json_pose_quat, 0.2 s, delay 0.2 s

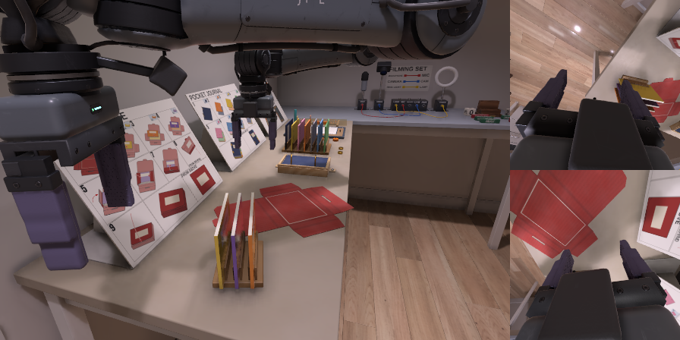R 338 -93 156, 0 0 -100, 97 -25 0, 84. L 505 385 224, 0 0 -100, 0 -100 0, 94. Base. Camera 351 628 365, -1 -93 -37, -100 3 -4
{"right": {"position": [0.338, -0.093, 0.156], "rotation": [0.001, 0.792, 0.611, 0.001], "gripper": 0.084}, "left": {"position": [0.505, 0.385, 0.224], "rotation": [0.000, 1.000, 0.000, 0.000], "gripper": 0.094}, "base": [0.000, 0.000, 0.000]}

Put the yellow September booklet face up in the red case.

{"right": {"position": [0.309, -0.111, 0.141], "rotation": [0.001, 0.695, 0.719, 0.001]}}
